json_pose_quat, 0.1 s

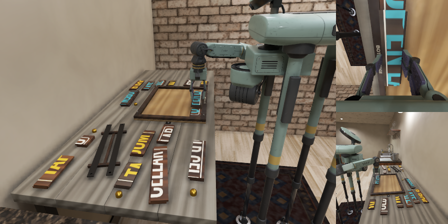R 436 -180 58, 0 0 -100, 100 -1 0, 48. Base. Camera 385 924 479, 18 -89 -42, -98 -18 -4
{"arm": {"position": [0.436, -0.180, 0.058], "rotation": [0.000, 0.709, 0.705, 0.000], "gripper": 0.048}, "base": [0.000, 0.000, 0.000]}

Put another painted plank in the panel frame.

{"arm": {"position": [0.436, -0.181, 0.053], "gripper": 0.038}}
